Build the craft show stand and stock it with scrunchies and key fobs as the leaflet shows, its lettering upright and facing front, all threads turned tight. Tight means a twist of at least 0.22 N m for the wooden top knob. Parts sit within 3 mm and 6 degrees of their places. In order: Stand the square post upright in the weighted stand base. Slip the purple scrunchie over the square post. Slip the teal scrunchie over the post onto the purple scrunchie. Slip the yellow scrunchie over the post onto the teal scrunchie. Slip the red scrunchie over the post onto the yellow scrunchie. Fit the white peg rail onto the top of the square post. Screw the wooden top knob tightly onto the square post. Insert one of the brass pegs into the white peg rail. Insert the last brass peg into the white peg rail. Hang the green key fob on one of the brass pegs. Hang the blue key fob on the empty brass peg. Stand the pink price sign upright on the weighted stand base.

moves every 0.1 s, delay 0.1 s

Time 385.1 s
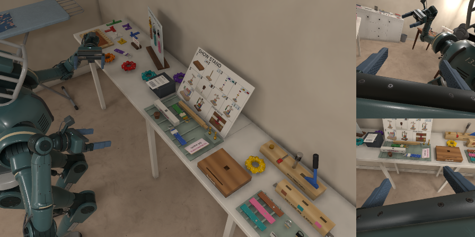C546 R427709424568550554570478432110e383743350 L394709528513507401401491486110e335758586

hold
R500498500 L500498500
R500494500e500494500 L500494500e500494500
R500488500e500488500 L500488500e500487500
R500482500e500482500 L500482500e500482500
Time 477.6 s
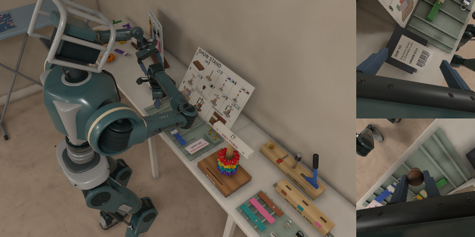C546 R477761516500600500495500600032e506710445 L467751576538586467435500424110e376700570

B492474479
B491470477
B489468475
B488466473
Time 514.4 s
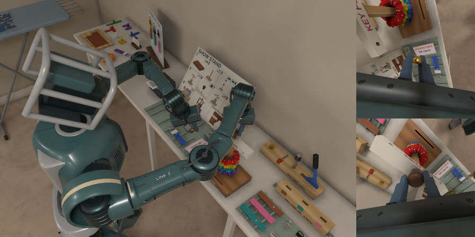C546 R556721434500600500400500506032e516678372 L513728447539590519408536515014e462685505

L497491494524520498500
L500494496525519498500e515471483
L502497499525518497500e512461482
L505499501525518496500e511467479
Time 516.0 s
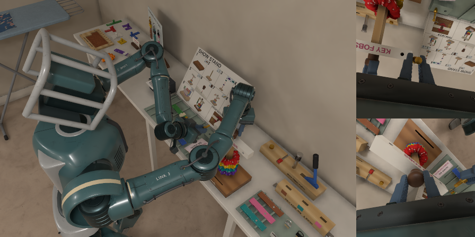C546 R556721434500600500400500506032e516678372 L525729449569552551441500581014e475663485

L510505488500498500500
L511504489500498499500
L510502494
L508501499
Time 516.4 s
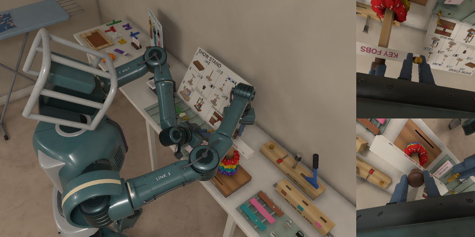C546 R556721434500600500400500506032e516678372 L529731445568551553438500579014e478666479

L505501501
hold
hold
hold
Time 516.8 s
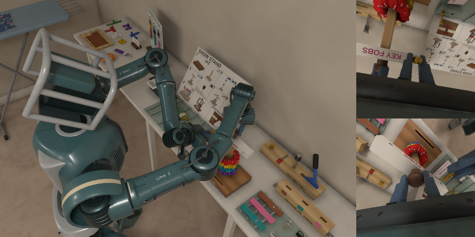C546 R556721434500600500400500506032e516678372 L531731445568551553438501579014e478666479

L501499501
L503499502
L504500503
L504500504
L505500504
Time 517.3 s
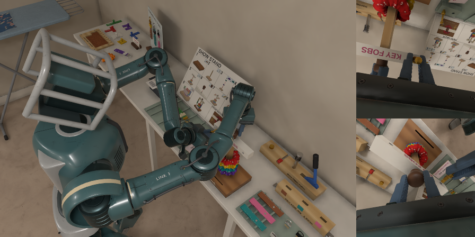C546 R556721434500600500400500506032e516678372 L533731446568551553438500579014e478666480

L505500503
L505500503
L504500503
L504500504
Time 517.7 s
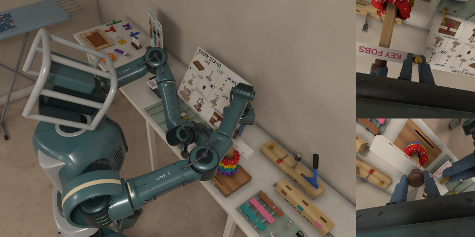C546 R556721434500600500400500506032e516678372 L535731447568551553438500579014e477666481

L504499503
L500500500
hold
hold
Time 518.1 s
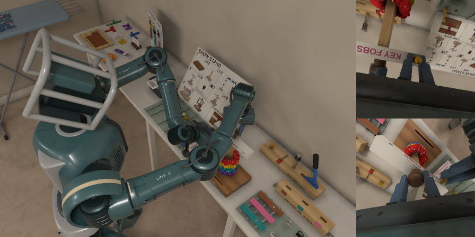C546 R556721434500600500400500506032e516678372 L535731448568551553438501579014e477666481

hold
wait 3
L500499500500499501500
hold
L502499502500500501500
